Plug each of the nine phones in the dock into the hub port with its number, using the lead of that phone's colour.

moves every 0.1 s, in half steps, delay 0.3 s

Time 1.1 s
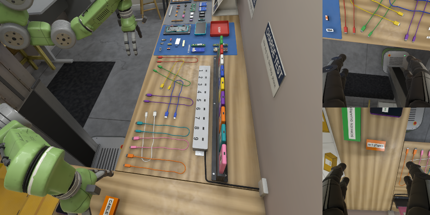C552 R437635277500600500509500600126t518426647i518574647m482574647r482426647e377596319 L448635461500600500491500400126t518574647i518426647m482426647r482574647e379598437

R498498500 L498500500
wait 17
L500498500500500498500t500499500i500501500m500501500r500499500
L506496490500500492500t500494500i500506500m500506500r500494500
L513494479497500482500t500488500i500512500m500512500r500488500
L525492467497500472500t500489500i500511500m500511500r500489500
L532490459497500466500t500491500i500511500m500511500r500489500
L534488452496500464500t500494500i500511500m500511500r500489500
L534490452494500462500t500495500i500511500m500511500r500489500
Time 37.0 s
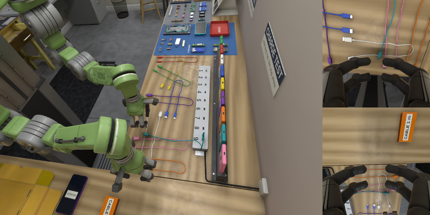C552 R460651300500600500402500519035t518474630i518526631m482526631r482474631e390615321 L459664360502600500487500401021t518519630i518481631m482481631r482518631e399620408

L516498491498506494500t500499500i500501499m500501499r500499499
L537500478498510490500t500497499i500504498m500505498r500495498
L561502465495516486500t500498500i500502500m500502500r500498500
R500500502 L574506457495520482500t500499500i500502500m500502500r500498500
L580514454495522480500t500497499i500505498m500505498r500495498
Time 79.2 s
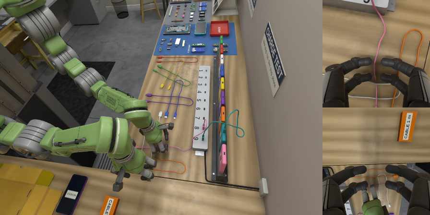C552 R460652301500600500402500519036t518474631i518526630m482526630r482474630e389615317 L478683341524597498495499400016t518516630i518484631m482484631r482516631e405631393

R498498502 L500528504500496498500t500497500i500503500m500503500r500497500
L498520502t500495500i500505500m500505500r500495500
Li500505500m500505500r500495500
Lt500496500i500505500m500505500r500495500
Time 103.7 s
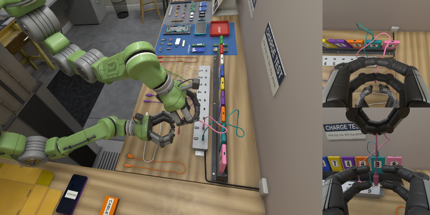C552 R494649337600506493493501400023t518480631i518519630m482519631r482481630e356652326 L510626334549587491482500402000t518505631i518495632m482494631r482506631e423603383

hold
R498500502
hold
hold
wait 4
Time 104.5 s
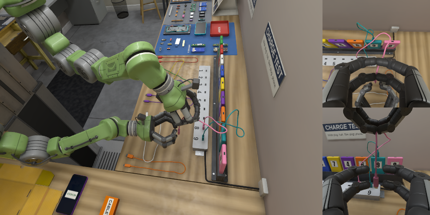C552 R496649337600506494494501400024t518480631i518520631m482520631r482480631e358652326 L510626334549587491482500402000t518505631i518495632m482494631r482506631e423603383

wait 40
R504498502
R510498502t500504500i500497500m500497500r500503500
Rt500507500i500495500m500495500r500505500
R502498502i500495500m500495500r500505500
R498498502i500495500m500495500r500505500
Rt500502500i500495500m500495500r500505500
Rt500502500i500495500m500495500r500505500
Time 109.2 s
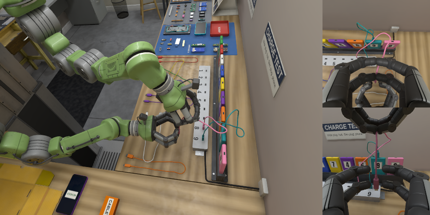C552 R497649337600506494494501400018t518484631i518518631m482518631r482482631e359651326 L510626334549587491482500402000t518505631i518495632m482494631r482506631e423603383

Rt500503500i500495500m500495500r500505500
Rt500504500i500495500m500495500r500505500
Rt500504500i500495500m500500499r500500499
Rt500504500i500495500
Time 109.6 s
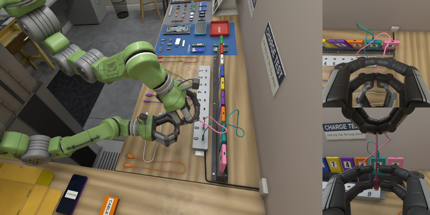C552 R497649337600506494494501400009t518487631i518513631m482513631r482487631e359651326 L510626334549587491482500402000t518505631i518495632m482494631r482506631e423603383

Rt500504500
Rt500501499i500496498m500495498r500505498
Rt500503497i500493495m500492496r500509496
Rt500500498i500497497m500495498r500505498
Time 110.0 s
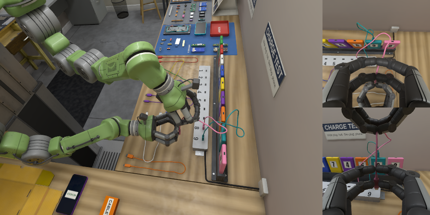C552 R497649337600506494494501400000t518492631i518506631m482511631r482489631e359651326 L510626334549587491482500402000t518505631i518495632m482494631r482506631e423603383

hold
hold
hold
hold
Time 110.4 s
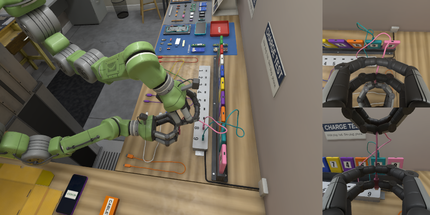C552 R497649337600506494494501400000t518493630i518505630m482511631r482489631e359651326 L510626334549587491482500402000t518505631i518495632m482494631r482506631e423603383

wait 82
Rt500500499i500499499m500496498r500503498
Rt500496500i500505500m500501499r500499499
Rt500491501i500511500m500505499r500495499
Rt500491501i500512501m500507500r500493500
Ri500509501
hold
hold
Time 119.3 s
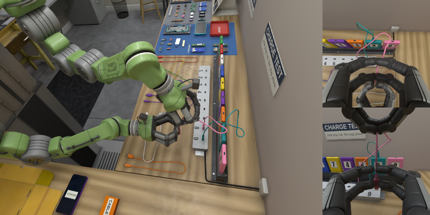C552 R497649337600506494494501400006t518488630i518509630m482512630r482488630e359651326 L510626334549587491482500402000t518505631i518495632m482494631r482506631e423603383

hold
hold
hold
R500498502
R504498502
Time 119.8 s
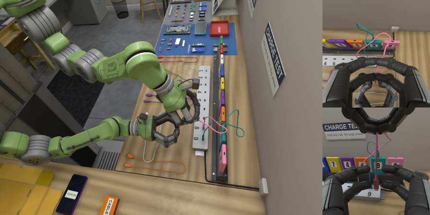C552 R497649337600506494494501400021t518482631i518518631m482518631r482482631e359651326 L510626334549587491482500402000t518505631i518495632m482494631r482506631e423603383

R506500502t500507500i500495500m500495500r500505500
hold
Ri500495500m500495500r500505500
Rt500503500i500495500m500495500r500505500
Rt500502500i500495500m500495500r500505500
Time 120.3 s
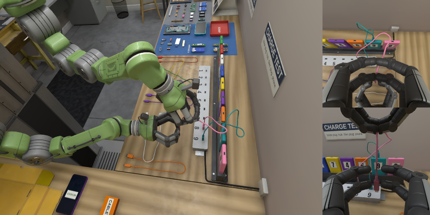C552 R498649337600506494494501400018t518483631i518517631m482517631r482483631e360651327 L510626334549587491482500402000t518505631i518495632m482494631r482506631e423603383

Rt500503500i500495500m500500499r500500499
Rt500503500i500495500m500500499r500500499
Rt500504500i500495500
Rt500504500i500495500
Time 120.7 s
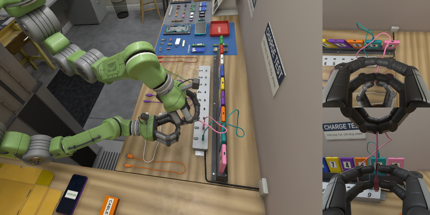C552 R498649337600506494494501400004t518490631i518510631m482512632r482487632e360651327 L510626334549587491482500402000t518505631i518495632m482494631r482506631e423603383

R498498500t500504500i500494500
Rt500505499i500493499
Rt500505495i500491494m500493496r500507496
Rt500515488i500478482m500479487r500521487
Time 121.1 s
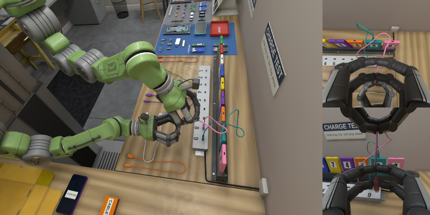C552 R498649337600506494494501400000t518493632i518507632m482513631r482487631e360651327 L510626334549587491482500402000t518505631i518495632m482494631r482506631e423603383

Rt500522480i500469469m500470476r500530476
Rt501524478i500466466m500468473r500532473
hold
Rm500470475
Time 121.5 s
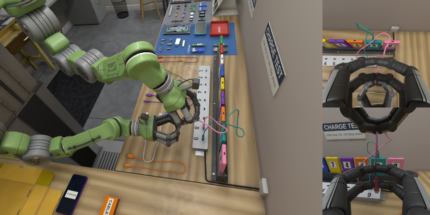C552 R498649337600506494494501400000t518493632i518506632m482511630r482488630e360651327 L510626334549587491482500402000t518505631i518495632m482494631r482506631e423603383

Rt499523480i500467467
hold
hold
Rt499523479i500467466
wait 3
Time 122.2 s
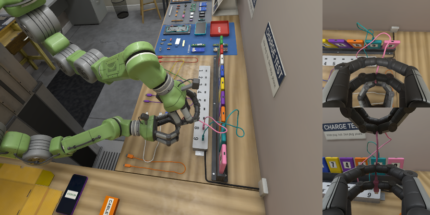C552 R498649337600506494494501400000t519494631i518506632m482510629r482488629e360651327 L510626334549587491482500402000t518505631i518495632m482494631r482506631e423603383

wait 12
Lt500500499i500504498m500503499r500497499
Lt500515506i500484507m500485507r500516507
Lt500529509i500468509m500469510r500531510
Lt500530508i500467508m500468508r500532508
Lm500479504r500521504
Lr500509501
hold
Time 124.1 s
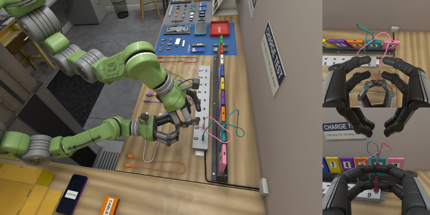C552 R498649337600506494494501400000t519494631i518506632m482510629r482488629e360651327 L510626334549587491482500402036t518527639i518475640m482474640r482526640e423603383

Lm500499500
hold
hold
hold
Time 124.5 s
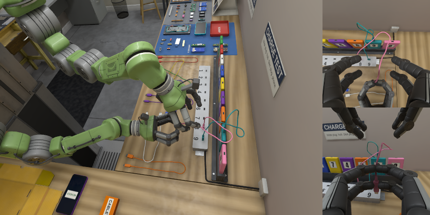C552 R498649337600506494494501400000t519494631i518506632m482510629r482488629e360651327 L510626334549587491482500402062t518539641i518460641m482460642r482540642e423603383

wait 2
R500496500 L498498504
R513488487500502498500 L501494522496494502500
R531478471500504498500 L506488544492484504500
R552464454500506496500 L505486570486472511500
R566456441498508494500 L502490590485462515500
R571450435498510494500 L484508597481450521500
R575454433498510494500 L466524592479440525500
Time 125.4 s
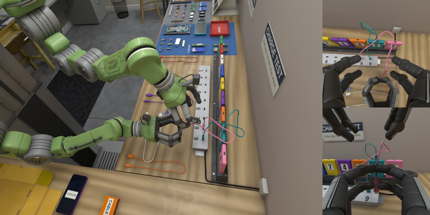C552 R501647335600505493493501400000t519494631i518506632m482510629r482488629e363651327 L510625337549587491485498401063t518539641i518460641m482460642r482540642e423603385

R581468438500508494500 L452538582481436527500
R586486448500508494500 L443544575483434527500
R575504465500506496500 L441550573485432527500
R555514482 L441552573487430527500
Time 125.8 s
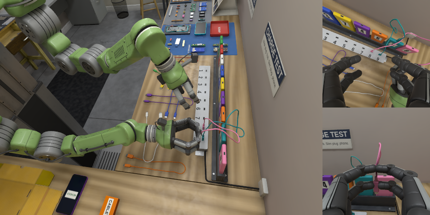C552 R517637321599501486486500401000t519494631i518506632m482510629r482488629e378646326 L507627358539592494522484404063t518539641i518460641m482460642r482540642e423606394

R528512493500502500500 L439552573489430528500
L439550573491430528500e470506537
Re504498500 L441550571495436526500e470500535
L443548567499444524500
